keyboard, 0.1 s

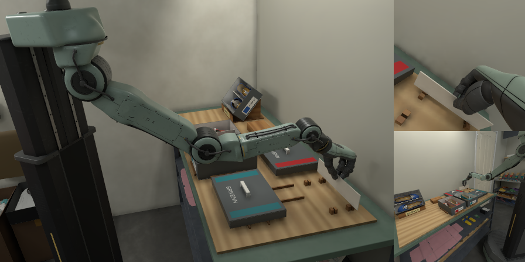R 474 664 983, 11 99 3, 97 -11 19, 0, tips 19 48 148, 31 65 150, 8 65 150, -13 52 68. Base. Camera 767, -3 41 91, 100 7 0

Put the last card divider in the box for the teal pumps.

> a9 r11 w6 q2
